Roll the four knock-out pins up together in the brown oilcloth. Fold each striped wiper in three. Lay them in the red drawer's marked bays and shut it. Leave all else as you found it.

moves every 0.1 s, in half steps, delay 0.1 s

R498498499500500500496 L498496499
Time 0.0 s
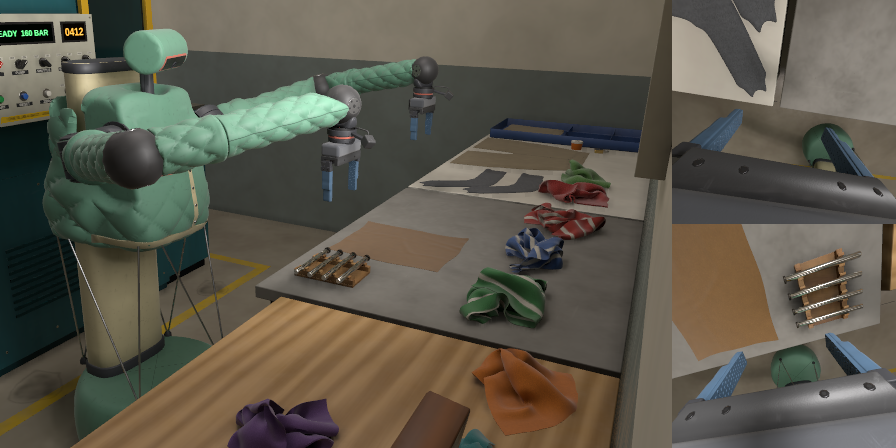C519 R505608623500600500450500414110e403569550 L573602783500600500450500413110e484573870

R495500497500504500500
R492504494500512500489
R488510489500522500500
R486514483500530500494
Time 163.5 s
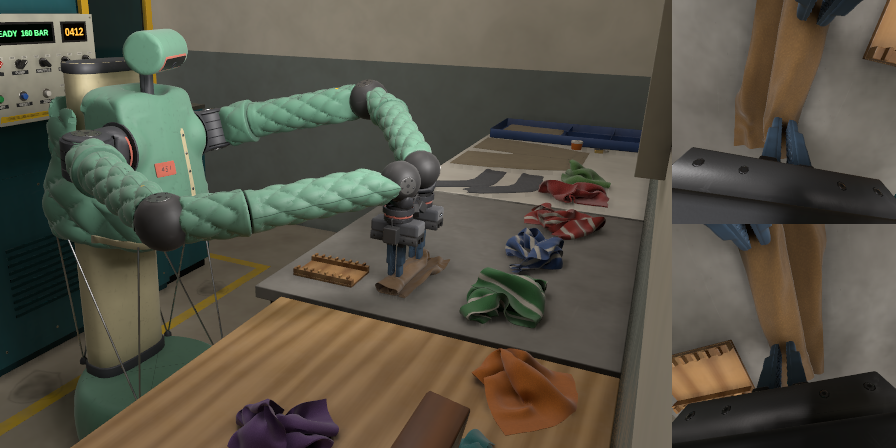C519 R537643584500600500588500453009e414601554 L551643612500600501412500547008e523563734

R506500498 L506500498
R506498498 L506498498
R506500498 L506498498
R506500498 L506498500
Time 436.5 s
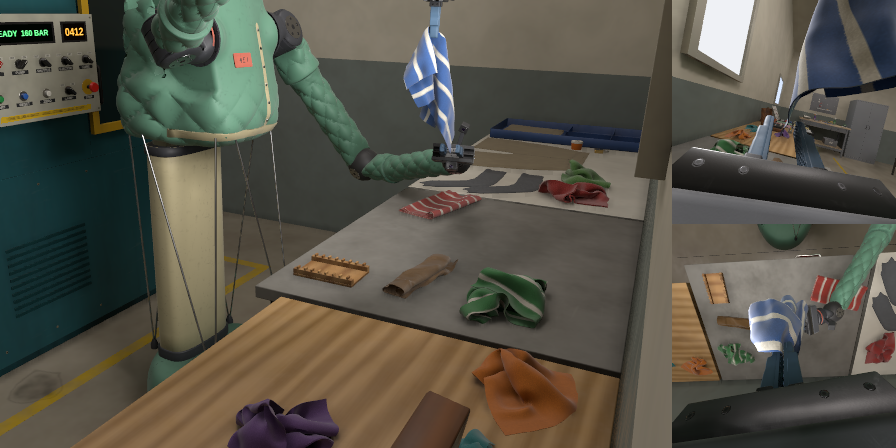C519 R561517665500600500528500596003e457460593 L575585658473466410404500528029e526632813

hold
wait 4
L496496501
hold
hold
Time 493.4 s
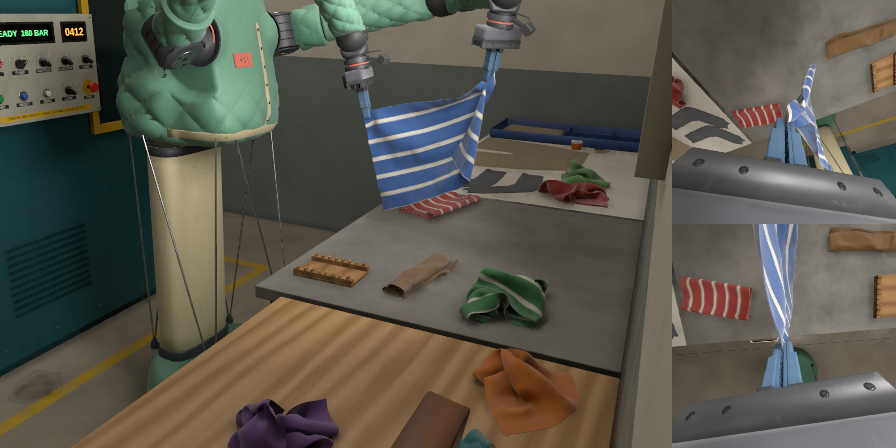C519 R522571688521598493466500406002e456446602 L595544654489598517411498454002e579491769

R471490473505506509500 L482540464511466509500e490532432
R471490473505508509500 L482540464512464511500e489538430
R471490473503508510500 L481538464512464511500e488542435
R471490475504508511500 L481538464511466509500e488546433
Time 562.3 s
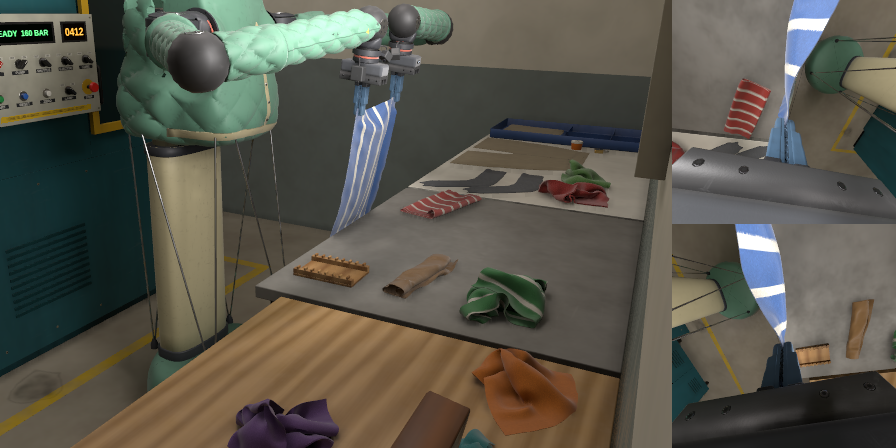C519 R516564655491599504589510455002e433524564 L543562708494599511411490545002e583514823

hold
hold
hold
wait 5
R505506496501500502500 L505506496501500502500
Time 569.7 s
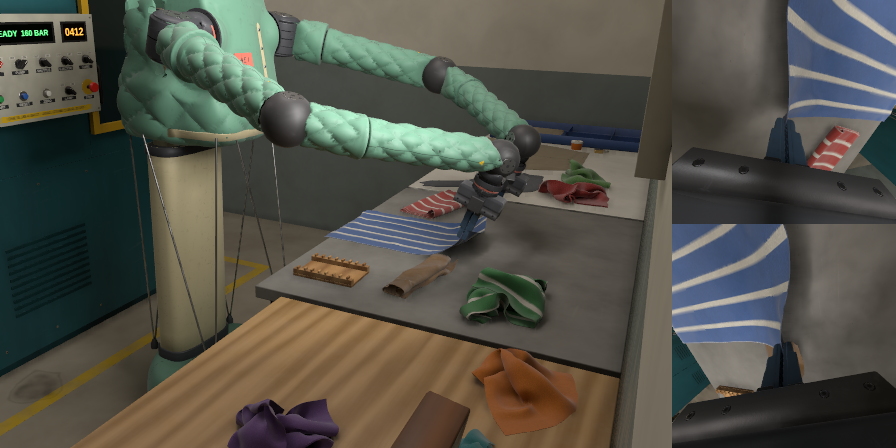C519 R580633619470594515584534458002e472555591 L608632672473594521416466542002e581548777

L500498500
hold
R498498501
hold
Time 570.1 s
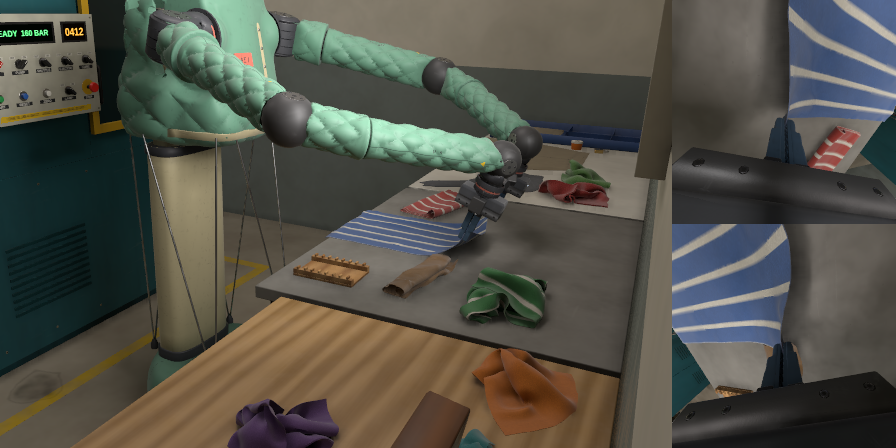C519 R580633619469594515584534458002e473555592 L609632671473594521416466542002e581549776

R498498501
hold
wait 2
R491490505499500498500 L491488505499500498500
R483482507499500496500 L482480510499500496500
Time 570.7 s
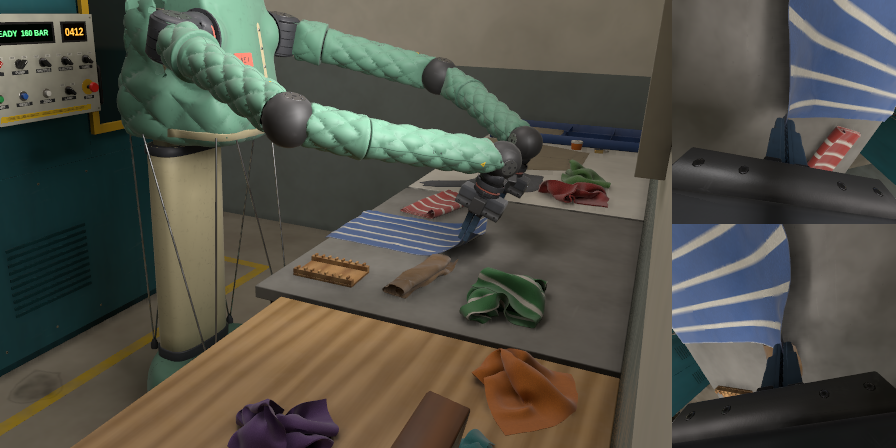C519 R580633619469594515584534458002e473555591 L609632671473594521416466542002e581548777

R474472512496500493500 L473470515498500492500
R471466515495500491500e485490484 L467464514495500491500
R467466516495500489500e479486479 L465460517495500491500
R467468516496500489500 L465464517495500489500
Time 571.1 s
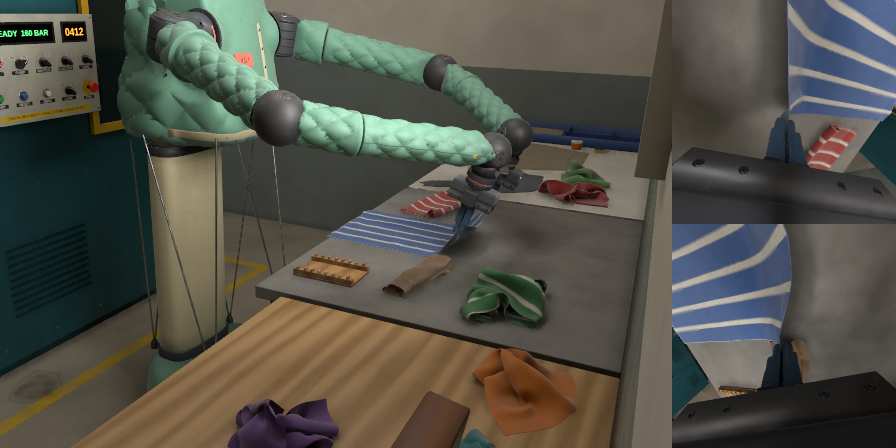C519 R576628622475596512586528457002e466552585 L604627674478596519414472543002e583545785

R465474517493500485500 L464470518493500485500
R465476517492500481500 L462476518490500482500e504486532
R464478518490500480500 L460476521490500480500
R464476518490500480500 L460474521489500478500
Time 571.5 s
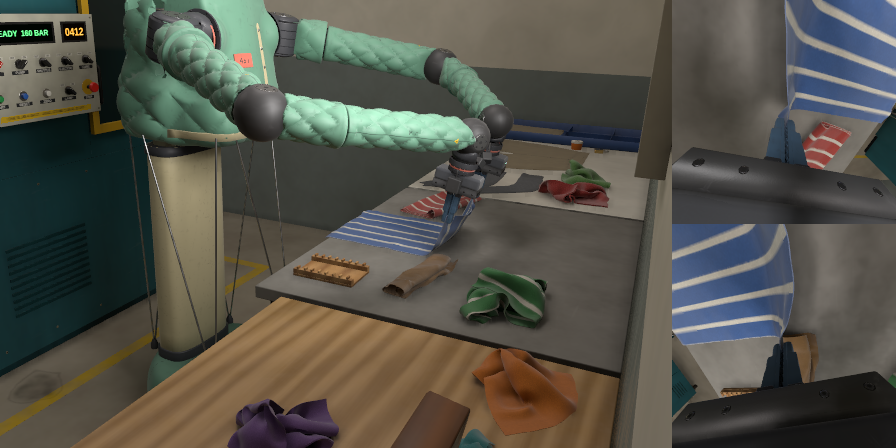C519 R569623625486599507588515456002e456549578 L596621678489599513412485544002e584540796

R464480519489500478500 L458478519489500478500
R464484518489500478500 L460484521489500478500
R462492518489500476500 L460492521489500478500
R462498518489500476500 L462498520489500476500
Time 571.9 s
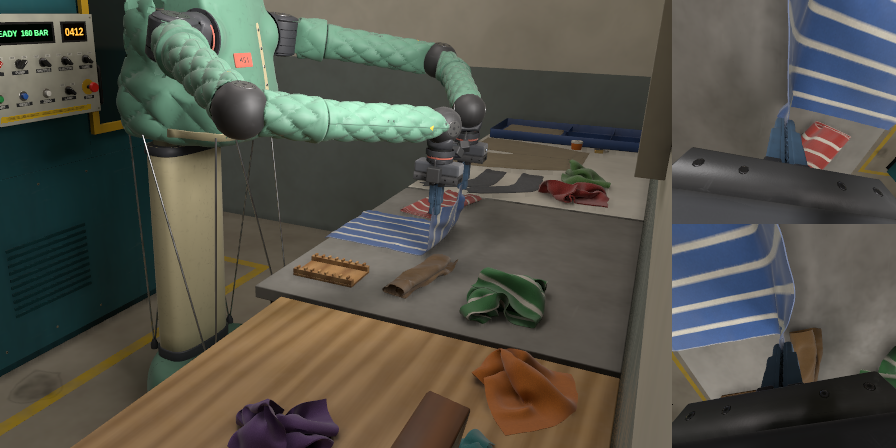C519 R562619628502600499589498455002e446548573 L588617682505600506411502545002e584538805

R462502520488500474500e464506484 L460502519488500474500
R462504520488500474500e467508487 L460504519486500475500
R462506518488500474500e465512488 L460508521486500475500
R464508518489500476500e468516491 L462510520489500476500
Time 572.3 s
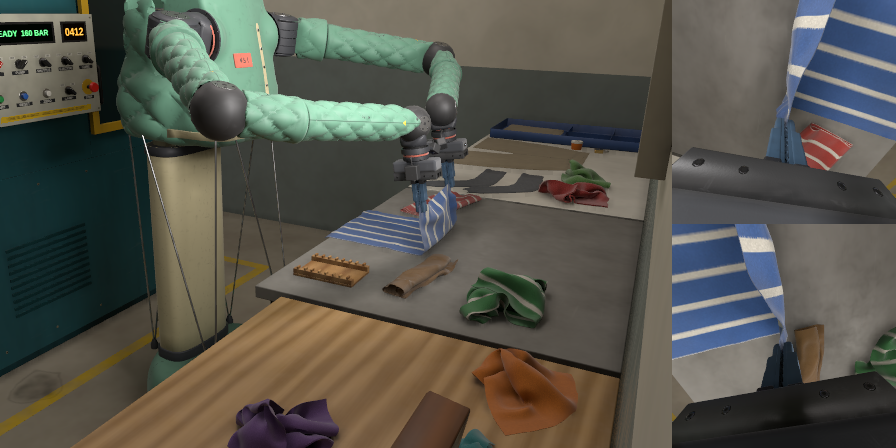C519 R555620632517598491588480456002e439548570 L582618685521598498412519544002e583539810

R466514519489500476500 L462514518489502476500
R469518516489500478500 L467520516489500478500
R469524516489500478500 L470526518489500478500e495524506
R473522515489500478500 L471524515489500478500e496522501
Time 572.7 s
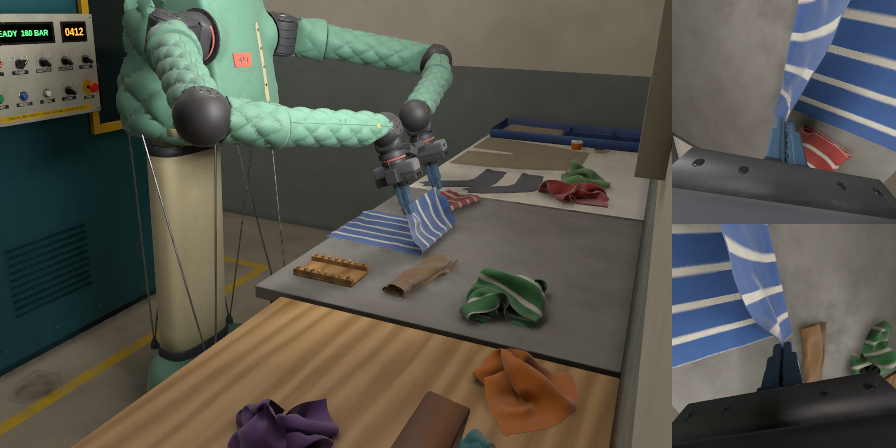C519 R548623635533593483583463458002e432552568 L574622689536593489417537542002e582542815

R473524513489500478500 L469524516489500478500
R471524515489500478500 L469526516490500480500
R473522515490500480500 L471526513490500480500
R477522513490500482500 L474526512492500481500
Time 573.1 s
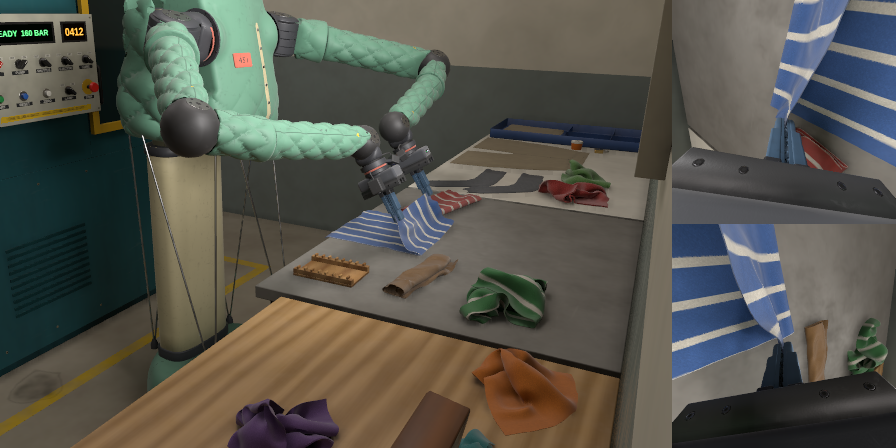C519 R542629638548584476575446462002e425559567 L568628692551584482425554538002e581548816

R480524510493500483500 L478526511493500483500
R480524510493500485500 L480526510493500485500
R482524510493500485500 L482526510493500485500
R484524509491500486500e494524506 L482526510491500486500
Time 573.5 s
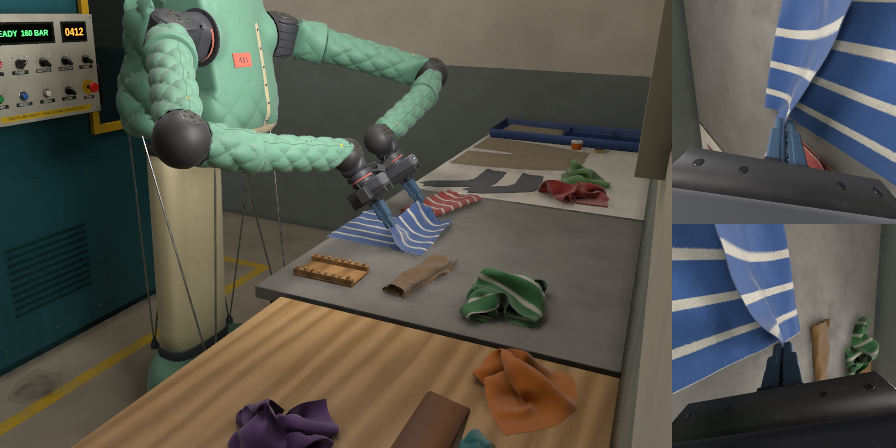C519 R538634640556578472569437465002e422563568 L564633694559577478431563535002e580553816

R484524509491500486500 L482524510491500486500
R486520509494500487500 L484522509494500487500e495522491
R487518506495500491500 L488520508495500491500e496516489
R491516505496500493500 L491518505496500493500
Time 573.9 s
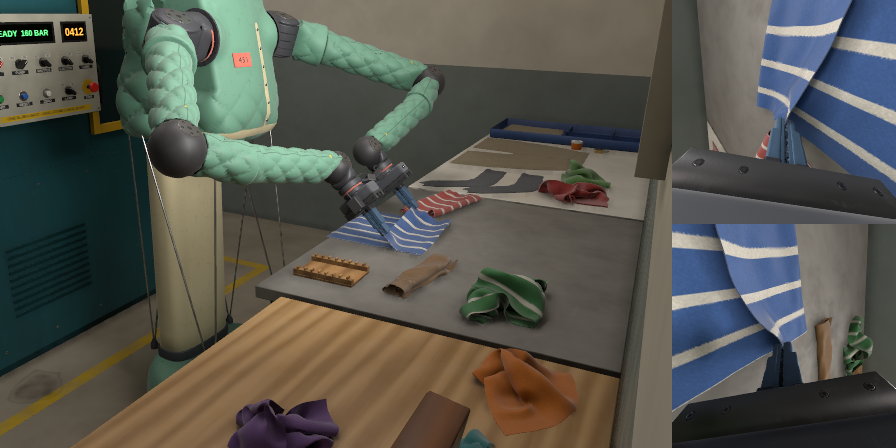C519 R535639642563570468563429468002e419568569 L561639696566570474437571532002e578559816

R493512504496500495500 L491514505498500494500
R495508504498500494500 L493508504499500496500
hold
hold
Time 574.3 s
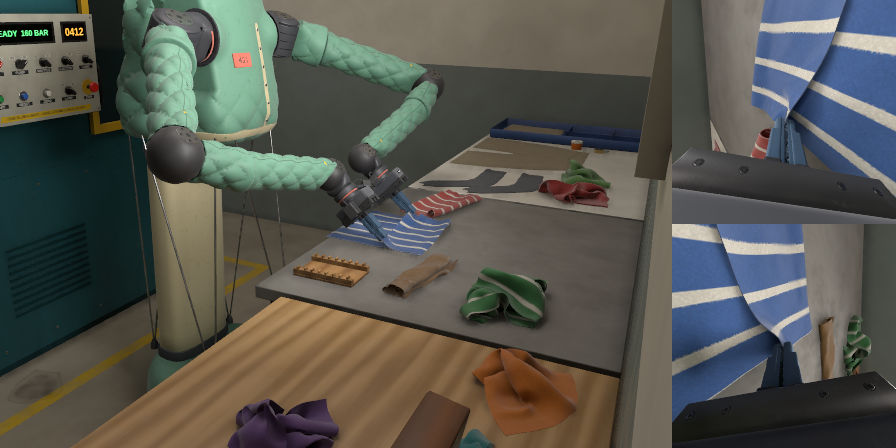C519 R534642642566567467560426470002e417572570 L559642697569567473440574530002e578562815

hold
hold
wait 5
R498498507 L505498503
R495498512 L511498503
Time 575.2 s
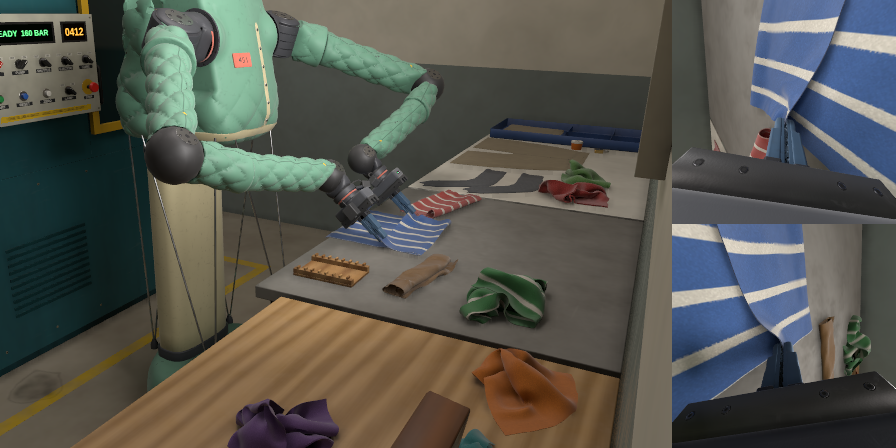C519 R534642643567567467559426470002e418572570 L559642697569567473440574530002e578562815

R496498514 L516498504
R495498512 L514498504
hold
L503498503499500498500
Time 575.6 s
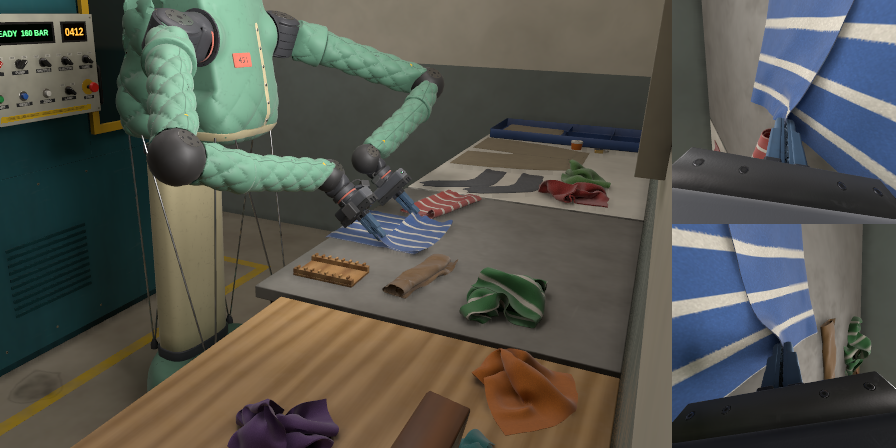C519 R533643645567567467559426470002e418573571 L562642697569567473440574530002e578561817

hold
hold
R499498502500500500510 L499498502500500500510
R499498502500500500506 L499498502500500500506
hold
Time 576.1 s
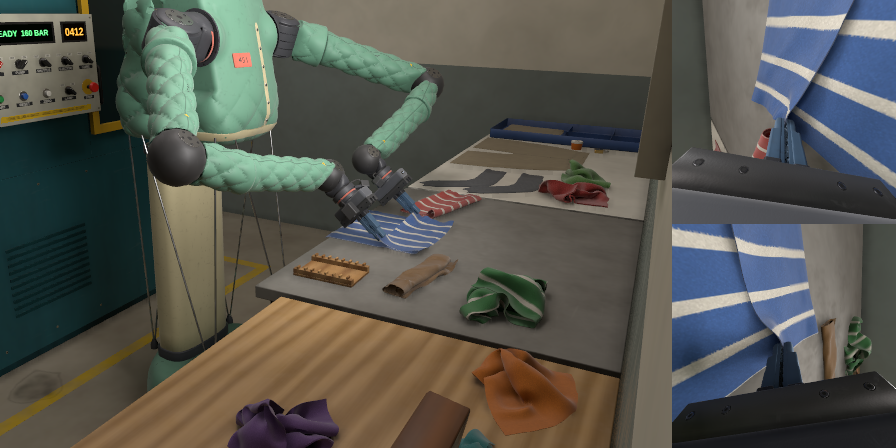C519 R533643645566567467560426469002e418573571 L562642697569567473440574530002e578561817

R498496501
R498496501500500500506 L498498501500500500506
hold
hold
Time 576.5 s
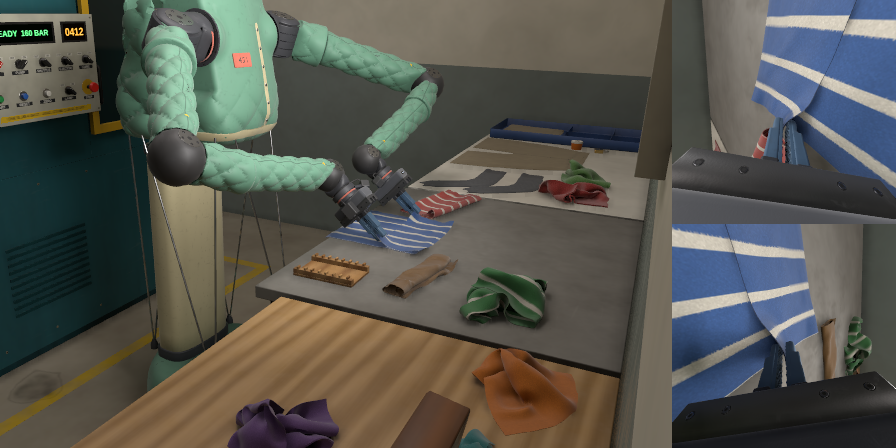C519 R533643645566567467560426469012e418573571 L562643697569567473440574530012e578561817

hold
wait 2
R495494504 L495492504
R489488505 L489488505
R484484509 L483484507
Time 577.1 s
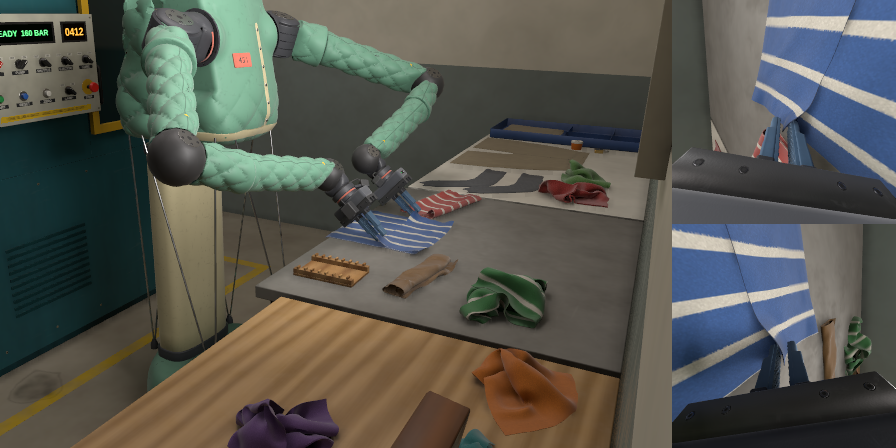C519 R532642645566567467560426469012e418573570 L562642698569567473440574530012e578561817

R482480510498500501503 L480482508500500500503
R480480510 L478480509
R477482513499500498503 L476480511499502498506
R469482520498500494500e494502500 L464482518494506495500e499498509
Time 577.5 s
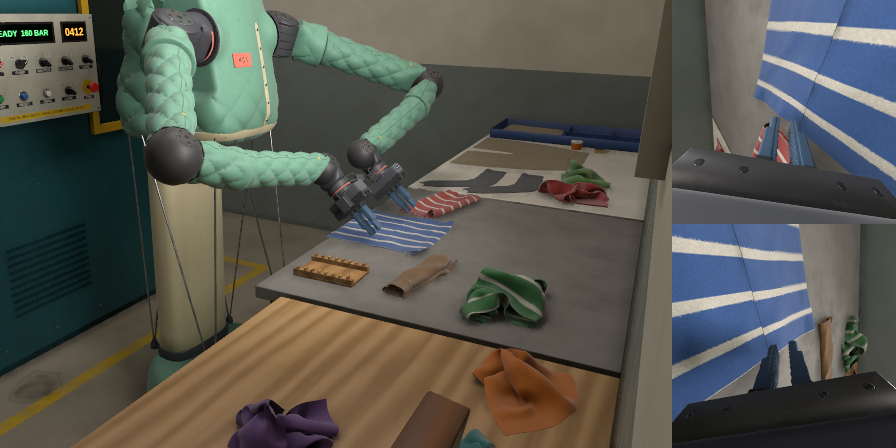C519 R529639647566567466560426470018e417572570 L558639699569567473440574530018e578560818

R458482528495500491503e492508500 L451482525491510492503e497500518
R453482529495502489500e490514503 L444482530491514490500e494506523
R451486530494502487503 L442486530491514490503e493510525
R453488529494500487500 L445490532491514490500e492510528
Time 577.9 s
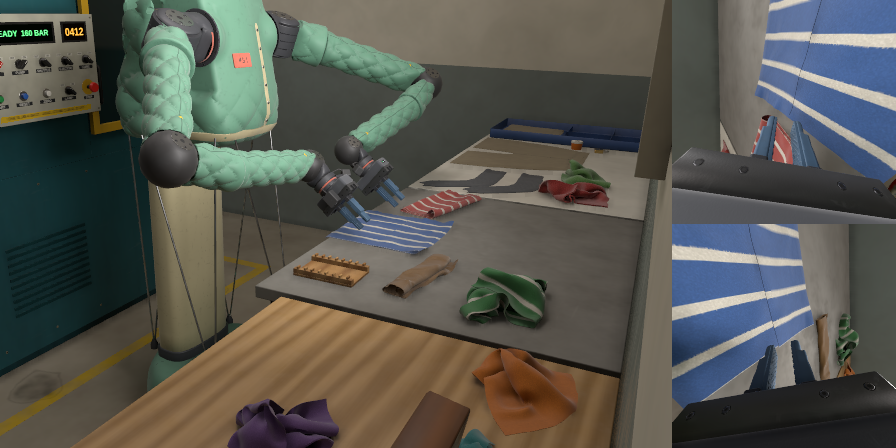C519 R519635653571560464554420472024e413575570 L547635705570561462448580531024e577561823

R454494529494500487503 L446494529491512490503e490516522
R454504529492500488500 L450504528490510488500e488524516
R456516526492500488500 L455514524490506488500e488530508
R458520526493500485500 L461520523490504486500e487534500
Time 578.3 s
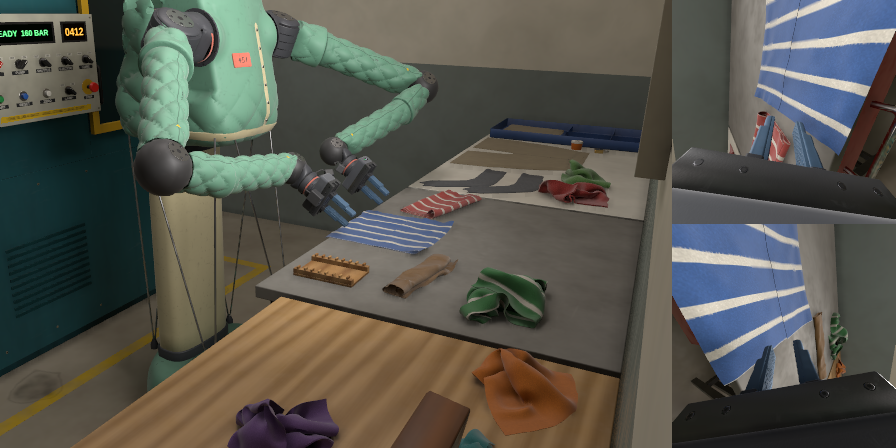C519 R511635658575553461547415476027e411579572 L538635710571553454455585529027e575565826

R457522524493498485504 L459522523491504486504
R457524524493498485500 L459524523491506486500
R457522524494500487500 L461522523492504488500e476546518
R458522526492500488500 L460524525492504488500e464558534
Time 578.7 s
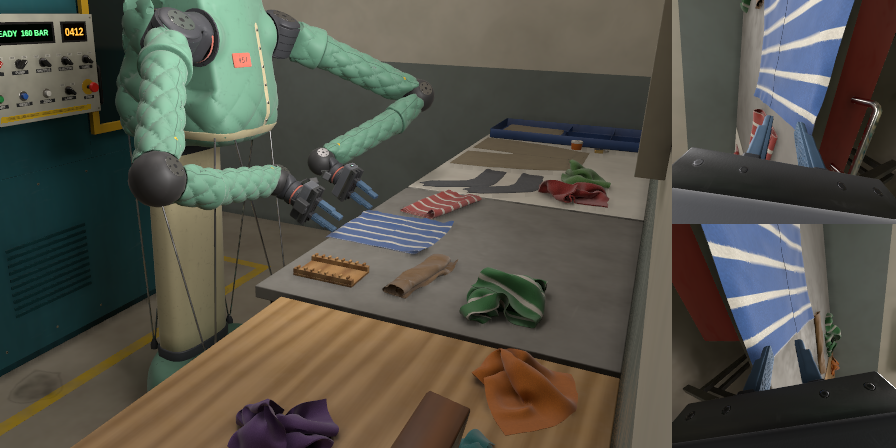C519 R503640662581544460539410480031e407586574 L530640715574544449464590525031e572572827

R460522525492498488503 L461522524492504488503e462558539
R468516518495498489500 L470516520493504490500e472540525
R478510511498500492500 L479510513496502493500
R489504505499500496500 L489504505
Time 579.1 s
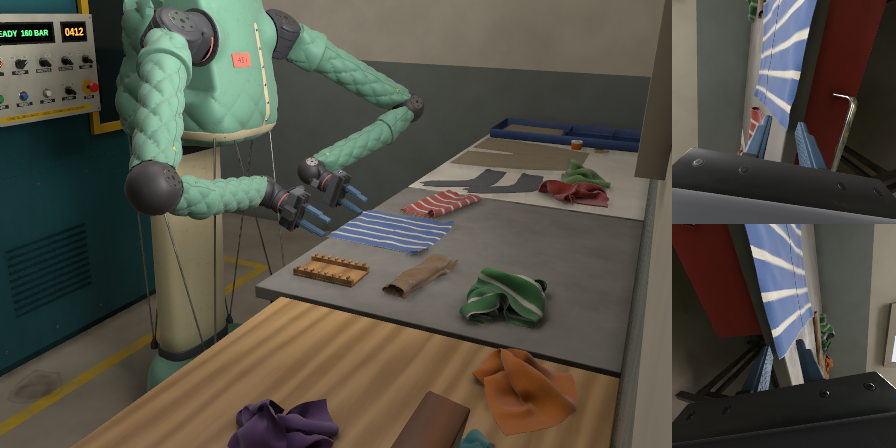C519 R495645667584535459531406484034e403593578 L523645719576535445472594521034e564584833

R494502502
hold
hold
hold
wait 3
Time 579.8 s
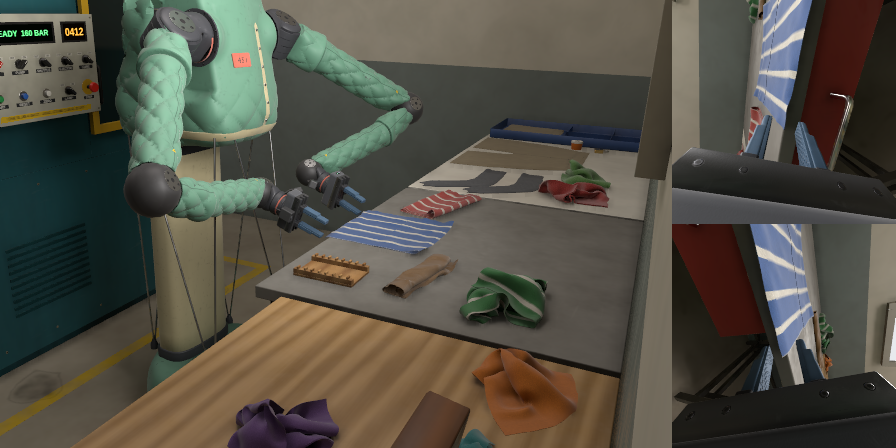C519 R495645667584534459531406485034e403593578 L522645719576535445472594521034e564585833

hold
R502502499499500498500 L499500498498500499500e495506504
R504504499 L501504496498498499500e490514507
R506508498497500497500 L503510495499496496500e489520499
R508510498497500497497 L504510493499494496497
R509512495499500496500 L503512491497494497500
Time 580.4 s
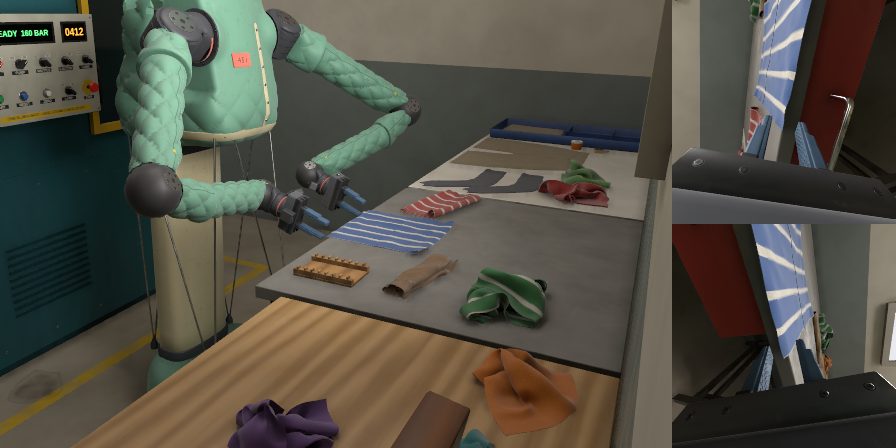C519 R496647667585532458529405486034e404594579 L523647718577533446473595519034e562588833

R511510495 L503510491498494499500
R511510496499500498500 L506508492499494498497
R511506496499500498493e515496500 L506504492499496498492
R508502498e512494498 L505500496
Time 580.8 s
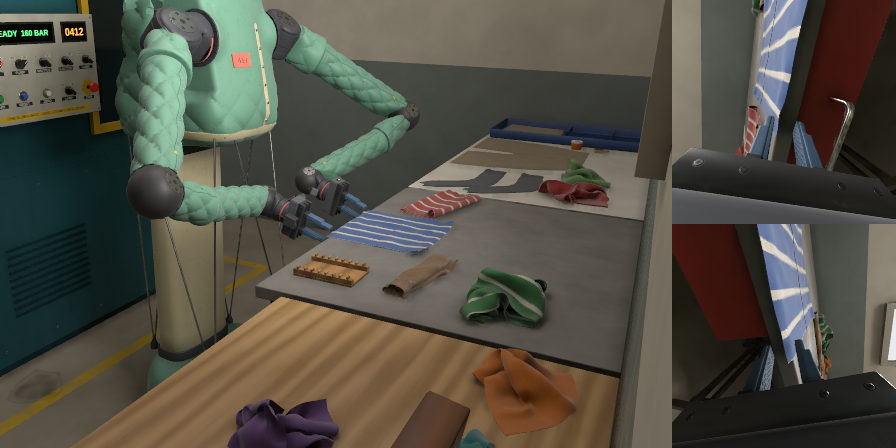C519 R498649666585531458528405486031e404594579 L524649717580531448474595517028e561591831

R506496498500500500495 L504498499500500500495
R502494499 L502494499
R500492500500500500494 L500494500500500500495
R500492500 L500492500
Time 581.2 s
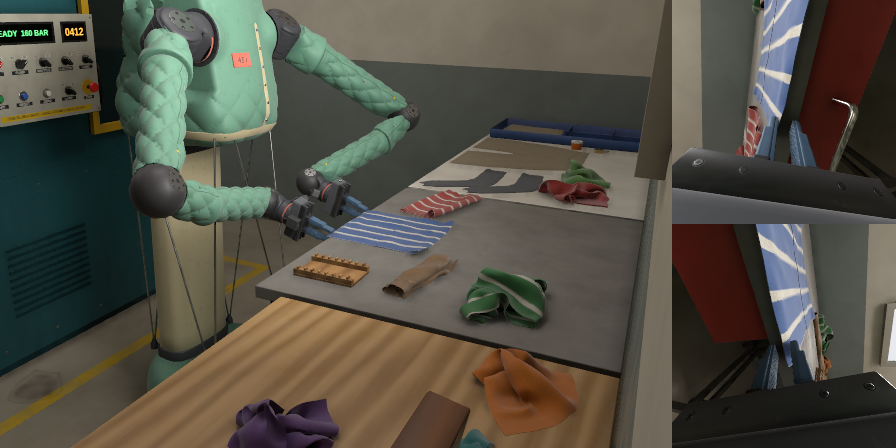C519 R500649665585531458527405486013e405593579 L525649716580531449474595517013e561591830

R500492500500500500496 L500492500500500500496
R500492500 L500492500
R500492500498500501497 L500492500
R500492500 L500492500
